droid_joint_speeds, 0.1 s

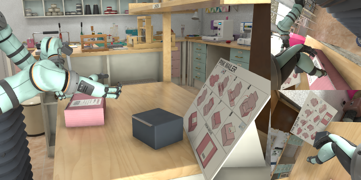R joints 8 47 -7 123 41 -46 150, 519 -251 969, 64 77 -1, 64 -54 -55, 39, tips 13 14 105, 17 66 105, 3 65 105. L joints 31 23 -38 128 75 -103 -1, 351 7 876, 32 0 -95, 10 99 3, 60, tips 12 -3 105, 18 -76 105, 4 -76 105. Torso joints 242. Base. Camera 458 -1001 1142, 17 95 -26, 98 -18 -3

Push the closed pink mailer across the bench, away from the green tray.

[0.00, 0.00, 0.00, 0.00, 0.00, 0.00, 0.00, 0.51, 0.000, 0.000, 0.000, 0.000, 0.000, 0.000, 0.000, 0.000, 0.000, -0.22, 0.04, -0.02, -0.06, -0.09, 0.32, -0.62, 0.00, 0.005, 0.025, -0.005, 0.000, 0.000, 0.000, 0.000, -0.023, 0.001, 0.000, 0.000, 0.000, 0.00]
